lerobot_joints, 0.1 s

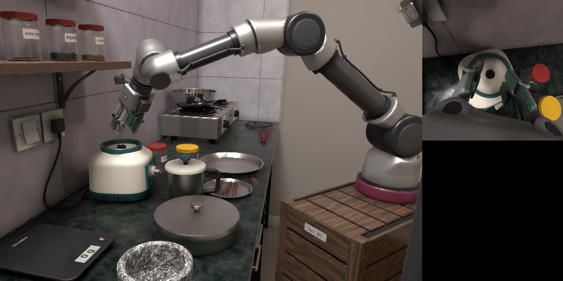R joints -67 46 66 -32 49 64, 722 598 227, 52 19 -83, 34 -94 0, 46. Camera -237 871 435, 83 -51 -25, -52 -86 2
{"j1.pos": -66.9, "j2.pos": 45.6, "j3.pos": 65.6, "j4.pos": -32.4, "j5.pos": 49.0, "j6.pos": 64.4, "grip.pos": 41}

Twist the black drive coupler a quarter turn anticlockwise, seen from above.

{"j1.pos": -66.6, "j2.pos": 46.6, "j3.pos": 65.0, "j4.pos": -32.4, "j5.pos": 48.5, "j6.pos": 64.4, "grip.pos": 41}
